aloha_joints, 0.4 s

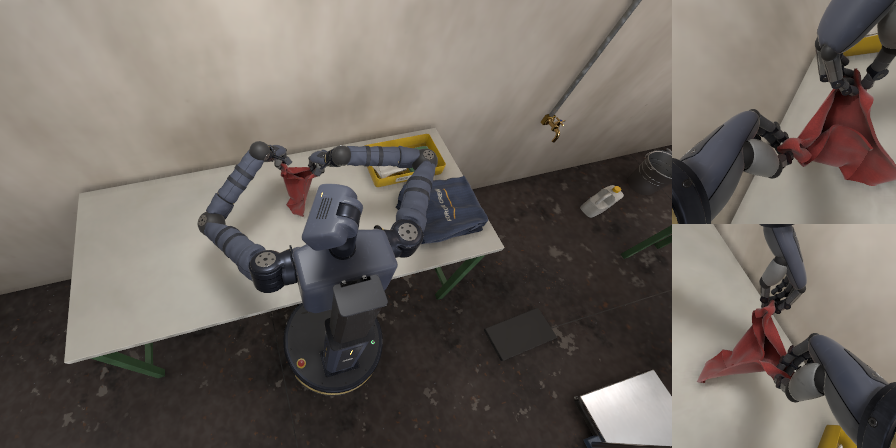R joints 94 37 -86 116 64 -69 54, 514 -42 1016, 4 2 -100, 87 49 5, 3, tips 17 41 122, 21 59 125, 4 59 124, -13 56 122, -28 57 109. L joints 69 33 -52 100 63 -83 18, 583 95 1015, 1 0 -100, -80 60 0, 2, tips 16 -41 123, 22 -59 126, 4 -56 124, -12 -53 121, -27 -55 109. Torso joints 659. Base. Camera -368 184 2170, 47 -18 -87, -28 -96 5
[1.203, 0.573, -0.901, 1.741, 1.094, -1.447, 0.312, 0.02, 0.016, -0.041, 0.123, 0.022, -0.059, 0.126, 0.004, -0.056, 0.124, -0.012, -0.053, 0.121, -0.027, -0.055, 0.109, 1.642, 0.654, -1.501, 2.026, 1.124, -1.208, 0.945, 0.03, 0.017, 0.041, 0.122, 0.021, 0.059, 0.125, 0.004, 0.059, 0.124, -0.013, 0.056, 0.122, -0.028, 0.057, 0.109, 0.659, 0.000, 0.000, 0.000]

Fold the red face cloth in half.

[1.282, 0.571, -0.859, 1.776, 1.121, -1.534, 0.390, 0.00, 0.017, -0.052, 0.118, 0.021, -0.049, 0.122, 0.004, -0.055, 0.123, -0.012, -0.053, 0.121, -0.027, -0.055, 0.109, 1.715, 0.688, -1.435, 1.933, 1.297, -1.216, 0.752, 0.00, 0.017, 0.052, 0.118, 0.021, 0.051, 0.122, 0.004, 0.057, 0.123, -0.013, 0.056, 0.122, -0.028, 0.057, 0.109, 0.659, 0.000, 0.000, 0.000]
